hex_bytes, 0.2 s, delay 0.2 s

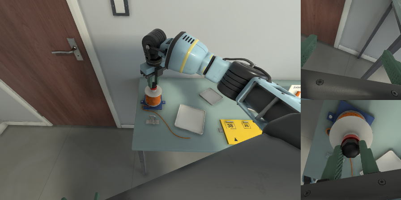R 15 445 472, 0 100 1, 80 0 60, 28. L -249 588 27, -9 29 95, 99 -9 12, 110. Base. Head -20 50. Camera 1324, 0 77 64, 100 0 0

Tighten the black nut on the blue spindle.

8008018077F87FFD52FFF800800800800800800000800800800800800
